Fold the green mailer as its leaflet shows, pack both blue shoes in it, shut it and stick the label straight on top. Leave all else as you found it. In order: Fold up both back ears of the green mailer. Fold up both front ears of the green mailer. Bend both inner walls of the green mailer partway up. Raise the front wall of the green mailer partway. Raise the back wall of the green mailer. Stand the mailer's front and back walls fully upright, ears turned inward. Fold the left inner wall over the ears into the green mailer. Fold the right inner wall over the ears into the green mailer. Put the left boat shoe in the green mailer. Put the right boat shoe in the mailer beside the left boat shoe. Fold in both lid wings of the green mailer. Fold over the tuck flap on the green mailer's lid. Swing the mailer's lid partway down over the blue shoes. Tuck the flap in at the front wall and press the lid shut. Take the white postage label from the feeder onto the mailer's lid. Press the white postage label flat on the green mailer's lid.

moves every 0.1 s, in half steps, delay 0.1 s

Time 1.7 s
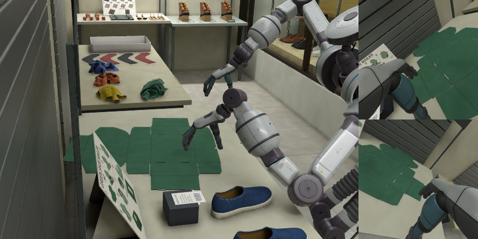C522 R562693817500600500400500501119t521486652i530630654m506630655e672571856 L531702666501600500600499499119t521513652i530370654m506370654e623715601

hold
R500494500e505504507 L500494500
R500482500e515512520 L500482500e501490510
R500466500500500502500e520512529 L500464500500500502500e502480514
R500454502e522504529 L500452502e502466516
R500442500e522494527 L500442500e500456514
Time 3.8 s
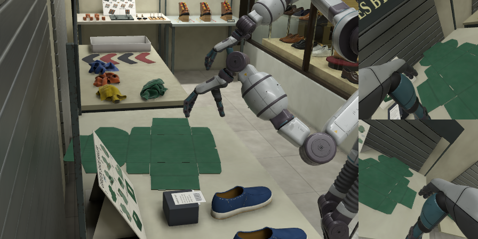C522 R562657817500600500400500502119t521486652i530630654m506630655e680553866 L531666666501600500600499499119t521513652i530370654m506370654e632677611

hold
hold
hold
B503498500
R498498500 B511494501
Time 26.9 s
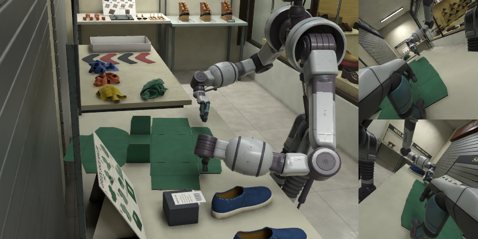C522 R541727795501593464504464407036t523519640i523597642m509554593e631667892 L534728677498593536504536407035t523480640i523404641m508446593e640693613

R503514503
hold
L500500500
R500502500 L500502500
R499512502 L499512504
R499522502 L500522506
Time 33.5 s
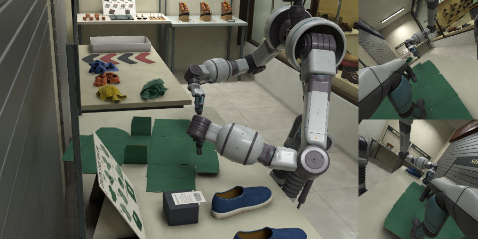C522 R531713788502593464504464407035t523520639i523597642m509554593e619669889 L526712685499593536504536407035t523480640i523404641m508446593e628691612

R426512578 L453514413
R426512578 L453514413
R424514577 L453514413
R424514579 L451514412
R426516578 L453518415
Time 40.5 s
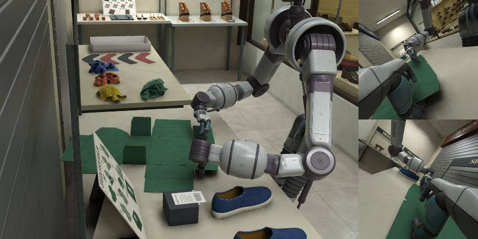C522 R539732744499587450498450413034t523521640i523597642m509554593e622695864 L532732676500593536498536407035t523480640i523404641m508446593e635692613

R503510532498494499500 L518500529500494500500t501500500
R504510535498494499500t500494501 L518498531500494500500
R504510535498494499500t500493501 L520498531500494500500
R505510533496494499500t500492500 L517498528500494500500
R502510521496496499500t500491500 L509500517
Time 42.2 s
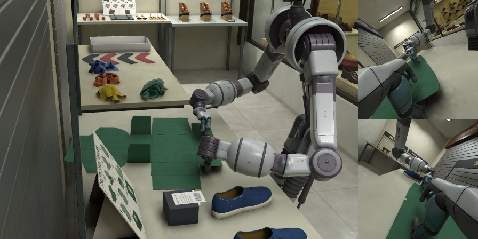C522 R540733753502587451504451413034t523521639i523597642m509554593e622691869 L538732685498593536504536407035t523481640i523404641m508446593e642694615

Rt500490499 L495442532t500499499
Rt500491499 L495442543
Rt500491499 L496448553
Rt500490499 L496458561500498500500t500499500
L494474567498494499500
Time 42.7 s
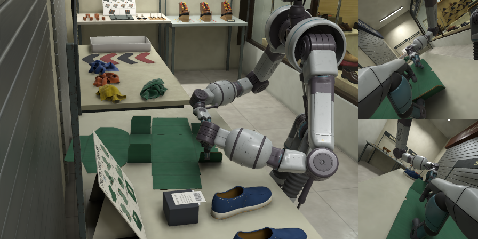C522 R540733753502588452504452413036t523519637i523597642m509554593e622691869 L537719694498594535504535407035t523480639i523404641m508446593e638694615

L492486569496488499500
Rt500491500 L489498564492478500500e498522533
L487508557488470498500e510524536
L488516553486466498500e513526540
Rt501491501 L487522550486464498500
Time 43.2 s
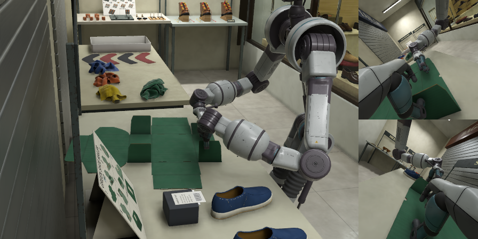C522 R540733753502588452504452412039t523516637i523597642m509554593e622691869 L535717710495596529518529406035t523480640i523404641m508446593e635699622

Rt501493501 L486528546487464496500
Rt501491501 L485532543487464496500
Rt501493501 L486540540489468497500
Rt501491501 L489548536491474495500
Rt501493501 L493550529494484498500
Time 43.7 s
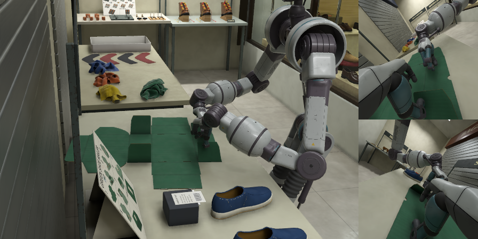C522 R540733753502588452504452412039t523516637i523597642m509554593e622691869 L531724721492599515548517414035t523480640i523404641m508446593e637706635

Rt501491501 L497540522
L501506502
L501468482502504501500e495494484
L504450466505516504500e488480459
R499510502 L510452461509528505500e487470440
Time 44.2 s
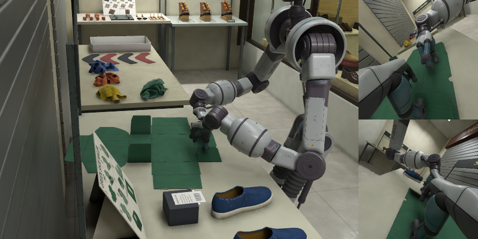C522 R540732753502588452504452413038t523517637i523597642m509554593e622691869 L531728723492599512553515416034t523480640i523404641m508446593e639708639

R499504504 L511462457513534506500e487464433
R500494506t501493500 L511470457513534504500t500501500e490464438
R498472512t501492501e498486514 L511478455514534502500e489466447
R496452520t501495500 L508480454514536502500e487468454
R497452539500500500500t500506501 L497486449515536500500e476472463
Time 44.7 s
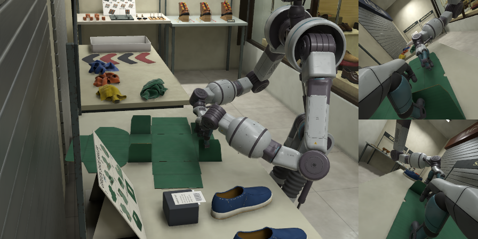C522 R540730754502587451504451413045t524510637i523597642m509554593e622690871 L534718713492597524528526407035t523480640i523404641m508446593e636700624

R498466556504498499500t499510501 L475490446515532500500e457480476
R496484570506500500500t499511501 L441498461511524499500e433492501
R496496576509500498500t499505502 L413506490508514500500
R495502578509500499500t500502501 L410514529508506500500
R495506578508498500500 L422526558513502500500
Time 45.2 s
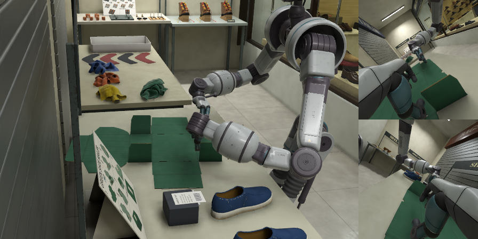C522 R539722769502589455504455411035t523520639i523597642m509554593e624680881 L524716704497593536505536407035t523480640i523404641m508446593e623697621

R497506579508498500500 L433530576515500500500
R497504579508500500500 L443530579516500501500
R496506576509500499500 L456540564514498502500
R498512568509500499500 L470552545510498501500
R498526548506500500500 L483550522
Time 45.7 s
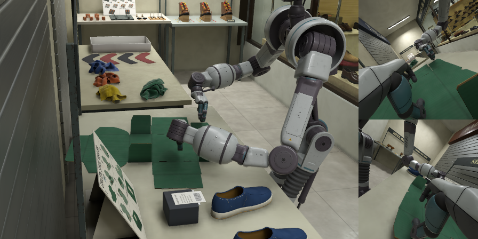C522 R538723790502592461505461408035t523520640i523597642m509554593e627670889 L507723721498588548504548412035t523480640i523404641m508446593e608702638

R499540525 L494540506
R500546506 L502532501
R499540502502500501500 L502526501
R502526501
Re497496503 L502512501
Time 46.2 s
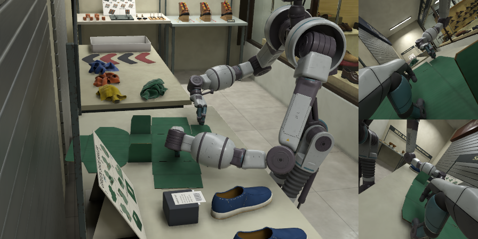C522 R537732796502593464505463407035t523520640i523597642m509554593e628671889 L504732724498587550504550413034t523480639i523404641m508446593e608704643

hold
Lt500502501
R498500501
R498500508 L499512502
R497502516500498500500 Lt500503501
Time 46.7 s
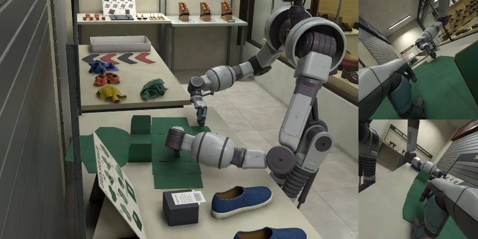C522 R538734797502593464505464407035t523520640i523597642m509554593e628671889 L505732724497587548504549413033t523478639i523404641m508446593e608704642

R496504520 L499514502t500504501
R495506517500498500500
hold
R497502503 Lt500505502
Lt500506502
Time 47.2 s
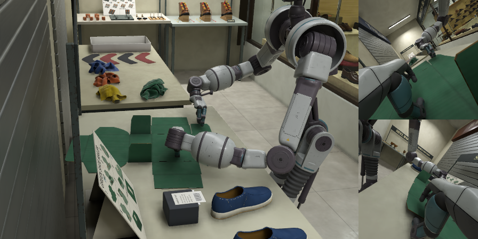C522 R537734801502593464506464407035t523520640i523597642m509554593e628670890 L505733724497588548504548412033t523478639i523404641m508446593e608704642

hold
Lt500507502
hold
L501516502t499508501
R496502499
hold
Rt500499501 Lt500508502
Lt500508502
hold
R498502493
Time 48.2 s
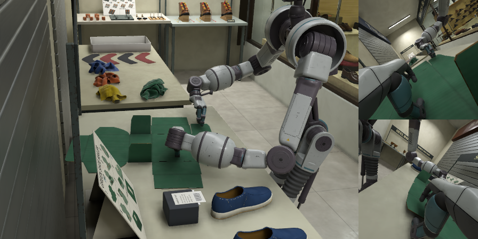C522 R537734801502593464506464407035t523520640i523597642m509554593e628670890 L505732724497588548504548412033t523479639i523404641m508446593e608704642

R499502483t499498500 Lt500508501
R499500475496500499500
R499498477492500500500
R500494479490500499500 Lt500508500
R499492481492500500500
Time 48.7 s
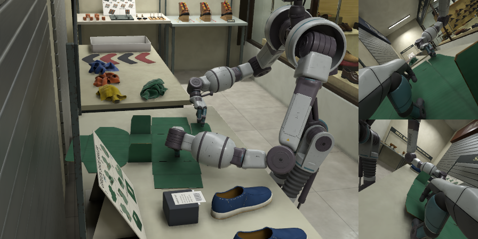C522 R537734796502592461506461408036t523518640i523597642m509554593e628672888 L505733724497588548504548412034t523479639i523404641m508446593e608704642

R500488479498500499500t500501500 Lt500507500
R500486479508500500500
R499486483510500501500 Lt500506500
R497492491506500500500
Rt500501500 Lt500505499
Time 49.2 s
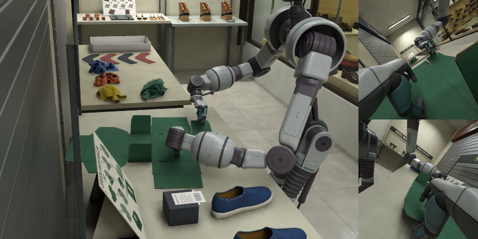C522 R538731792502593464506464407036t523519640i523597642m509554593e627672888 L505733725497588548504548412034t523480638i523404641m508446593e608704642

Lt500506500
Lt500507500
R500490494t501501499
R500470485 Lt500508500
R500454473 Lt500509500
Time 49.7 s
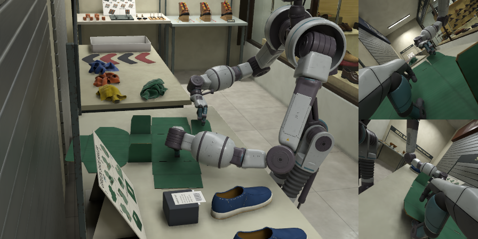C522 R538729791503593464506464407035t523520640i523597642m509554593e626672888 L505733725497588548504548412035t523480637i523404641m508446593e608704642

R501448461 L499514496t499509500
R502450451 Lt500509500
R503456442
R503470436502500501500
R503486430506500502500t499501500 Lt500508500
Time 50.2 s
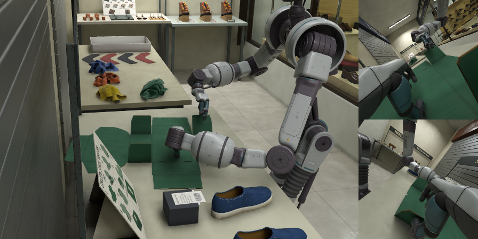C522 R539717779502593464506464407035t524520639i523597642m509554593e622672888 L505733725497588548504548412037t522483637i523404641m508446593e608704642

R503502428510500501500
R503514428515500500500t499500500 Lt501509501
R503526430518500501500
R502534432520500502500 Lt501509501
R502542438518500501500
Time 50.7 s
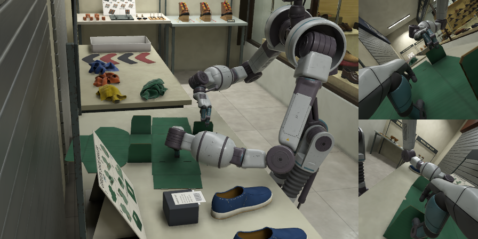C522 R540720762502597476507476403035t523520639i523597642m509554593e613679880 L504733725497588548504548412038t523483637i523404641m508446593e608704642

R502550446515500500500
R502554459510500501500 Lt501510501
R501548469
R499534481
Lt501507500
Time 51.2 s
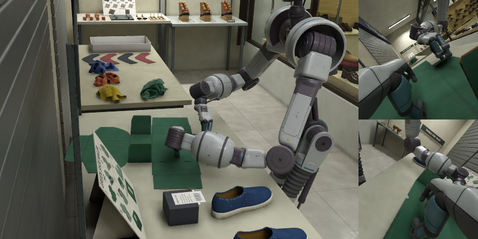C522 R541732751501599486507486401035t523520639i523597642m509554593e607687869 L504732725497588548504548412038t523483637i523404641m508446593e608704642

R498504499 Lt501510501
Rt500499501 Lt501507500
Lt501510501
R499492504 Lt501507500
R498474514t501499501 Lt501510501
R496456528496500499500 Lt501507500
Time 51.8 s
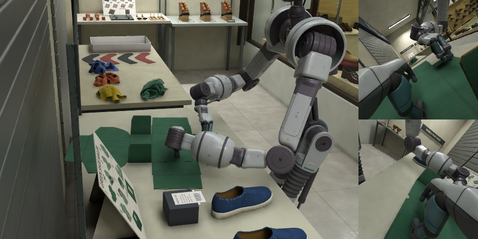C522 R541731751501599486507486401035t523520640i523597642m509554593e607687868 L504733725497588548504548412038t523483637i523404641m508446593e608704642

R494446542490500499500 Lt501510501
R494448555484500499500 Lt501507500
R493454565480500498500 Lt501510501
R495466563480500496500 Lt501507500
R494476555482500497500 Lt501510501
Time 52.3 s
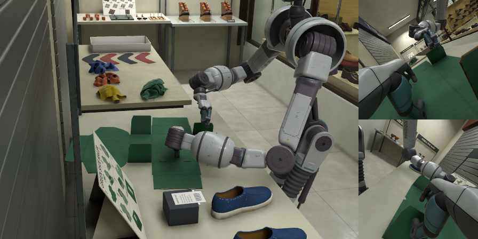C522 R540718764501597475507475404036t524519640i523597642m509554593e612679879 L504732725497588548504548412038t523483637i523404641m508446593e608704642

R493482550486500498500 L501498496t501507500
R488478553490500499500 L500468492t501510501
R478476560494500498500 L499444475504498499500t501505500
R464482571496500499500 L499438448502496501500t500496502
R451496577 L503460421498498499500t499492502
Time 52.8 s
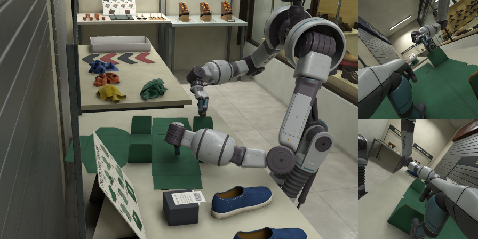C522 R536712778502594465506465407036t524519640i523597642m509554593e618671887 L504724721497587549505549413046t524491637i523404641m508446593e608703640

R441508576 L502484404494500498500t499490502
R436514573 L500498396494500498500
R434516572 L501504394494500498500
R436514573 L501504394494500498500
R437514575 L501504394492500498500
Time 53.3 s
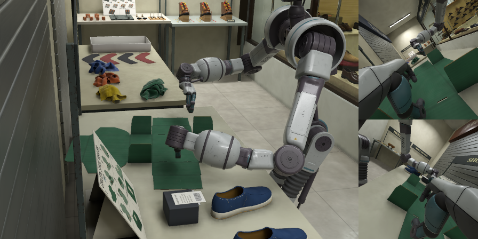C522 R520714798502593464506464407036t524519640i523597642m509554593e614669888 L505721695497589545506545411035t523480640i523404641m508446593e611697627

R437516575 L503504394492500498500
R436516573e459496490 L502506396492500500500
R437516571e455494489 L500504396494502500500
R436514573e454496486 L500504396492502498500
R441526570e454502480 L500510396492500498500
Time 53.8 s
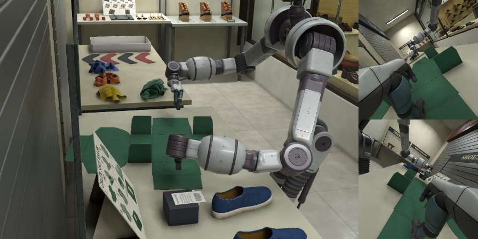C522 R504717817503593464506464407036t524519640i523597642m509554593e605668885 L505721668497592540506540408035t523480640i523404641m508446593e613690615

R448548560e456508474 L503520401494500498500
R461562545502500501500 L502534417496500499500
R477564528 L503548442496500499500
R487548515502500501500 L502544467
R496524505 L502524486
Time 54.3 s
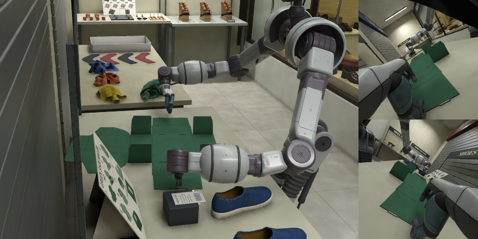C522 R494729829503593463506463407036t524519640i523597642m509554593e595671879 L506729646498593536506536407035t523480640i523404641m508446593e613685609

L501506498
hold
hold
hold
R500502500
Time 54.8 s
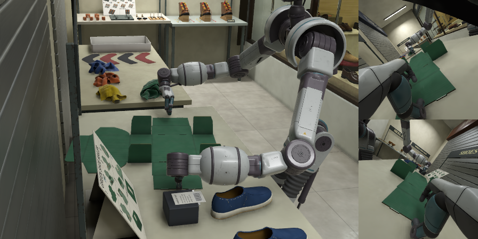C522 R493731830502593464506464407036t524519640i523597642m509554593e594672878 L506730646498593536506536407035t523480640i523404641m508446593e613685610

R502502501 L501502498
hold
hold
hold
R506510494 L497512495500502500500
R512520487500502500500 L495522490
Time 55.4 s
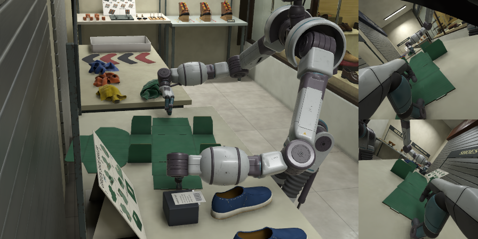C522 R494731830502593464506464407036t524519640i523597642m509554593e594672878 L506731645498593536506536407035t523480640i523404641m508446593e613685610

R512522489 L495524494500502500500
R504516493 L498518499
R500508494t499500500 L498510506
R501508490t499500500 L498510512t500501501
R500508487 L499512516
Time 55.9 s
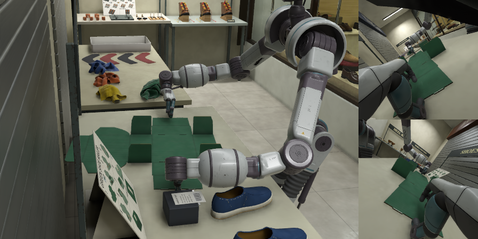C522 R495734827502593464506464407035t523520640i523597642m509554593e596673877 L505734644498594535505535407034t523479639i523404641m508446593e611685611

R500508487 L499510516
R500504487496500499500 L500506515504500499500t500501501
R499498489494500498500t500501500 L498502512508500500500t500500501
R500488494488500498500 L500492508515500500500
R499480496480500498500t500503499 L500484506521500500500
